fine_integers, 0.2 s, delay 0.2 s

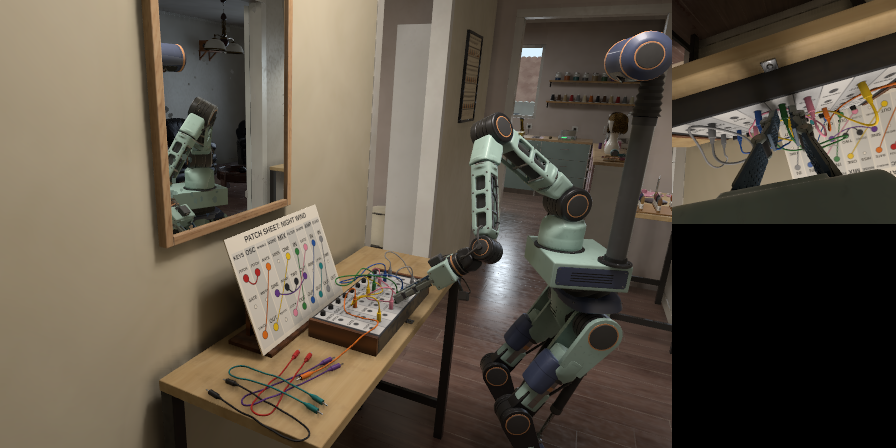R 529 222 880, 72 -28 -64, 38 93 1, 19. Base. Camera 622 1502 1450, 8 -96 -28, -99 -9 3
52946,22154,88020,4444,22248,-1888,1884,0,0,0

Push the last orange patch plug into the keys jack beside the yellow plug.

52873,22118,91662,4533,22232,-1944,2388,-6,22,0
